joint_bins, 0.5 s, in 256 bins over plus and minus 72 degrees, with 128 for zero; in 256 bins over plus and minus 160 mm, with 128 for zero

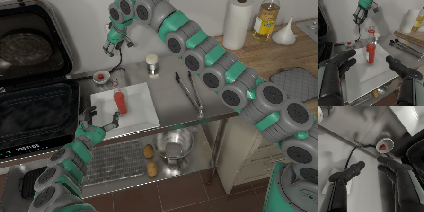R joints 12 24 0 -2 2 30 -94, 920 -393 169, 47 -6 -88, 14 99 0, 28, tips 0 -23 145, 12 22 147, -12 23 147. L joints -33 14 30 17 42 19 -27, 747 -90 145, 27 -93 -24, -96 -27 -2, 69, tips 0 44 145, 12 -43 147, -12 -43 146. Camera 303 232 746, 36 -55 -76, -88 -48 -7

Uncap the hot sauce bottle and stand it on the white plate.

done
